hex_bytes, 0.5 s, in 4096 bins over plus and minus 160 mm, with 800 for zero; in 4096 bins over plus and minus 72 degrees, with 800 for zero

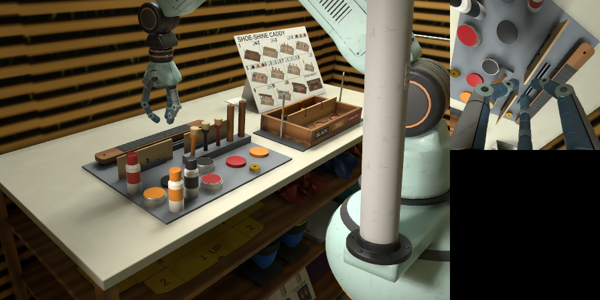R -151 381 1010, 1 100 0, -72 1 69, 24, tips 0 -20 146, 17 10 146, -17 10 146. Base. Camera 527, 1 43 91, 100 -2 0

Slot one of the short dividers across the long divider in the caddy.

C5D8DC95F7FD803802D48800800800800800800800800800800800800
